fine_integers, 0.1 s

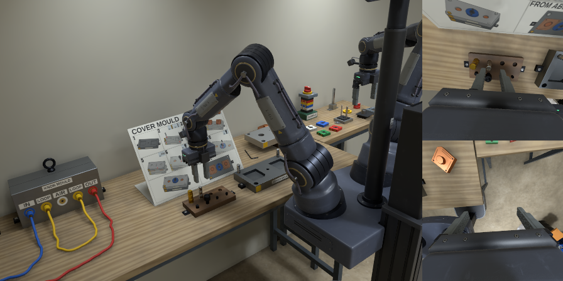R 298 -386 238, 0 0 -100, 0 -100 0, 110. L 390 383 103, 0 0 -100, 1 -100 0, 32. Base. Camera -566 901 732, 78 -47 -41, -54 -84 -7
29775,-38618,23834,-31400,2,28,11000,39016,38349,10339,31393,218,-37,3164,0,0,0

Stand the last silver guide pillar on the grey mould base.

29773,-38615,23835,-31404,2,16,11000,38785,39270,7186,31434,215,-43,3164,0,19,0
